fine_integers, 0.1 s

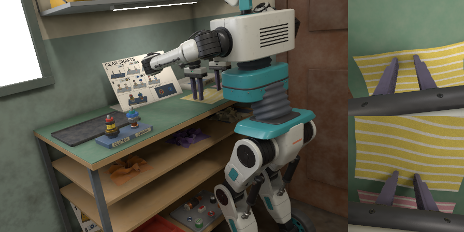R 444 -162 15, 0 0 -100, 99 14 0, 35. L 415 38 15, 0 0 -100, 99 14 0, 36. Base. Camera -799 937 429, 81 -49 -31, -55 -83 -14
44352,-16187,1499,-20561,-23742,-6,3522,41533,3768,1541,20576,23730,-52,3558,0,0,0

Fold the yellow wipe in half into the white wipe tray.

44352,-16187,1298,-20558,-23744,-6,3522,41533,3768,1391,20578,23727,-51,3558,3,-1,-1
